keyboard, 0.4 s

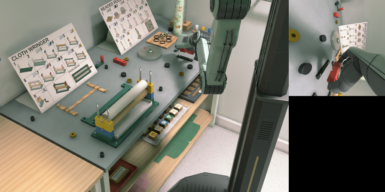R 242 1045 1766, 31 71 63, -90 -1 44, 51, tips 20 8 149, 19 104 150, 8 54 76, -13 51 68. Base. Camera 1119, 0 62 79, 100 0 0

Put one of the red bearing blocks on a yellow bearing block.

> a47 r40 s76 e1 x15
